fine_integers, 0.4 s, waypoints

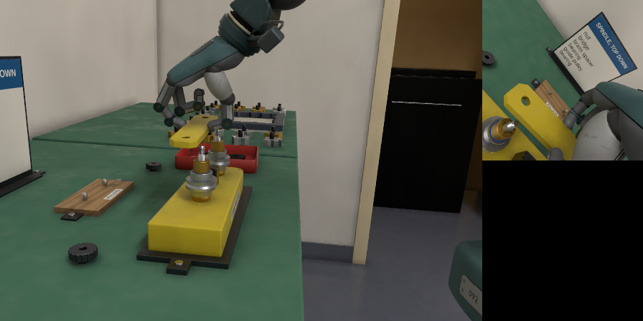R 476 -235 128, -5 -16 -99, 95 -30 0, 19, tips 17 23 107, 17 69 108, 7 44 64. Camera 521 344 245, -19 -95 -26, -98 18 4
47570,-23500,12794,24439,17936,-2068,1883,1706,2270,10712,1703,6883,10806,680,4423,6360

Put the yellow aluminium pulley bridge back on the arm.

45271,-23765,12579,24743,17644,-2065,379,1706,3219,10310,1905,5739,10311,680,4420,6350
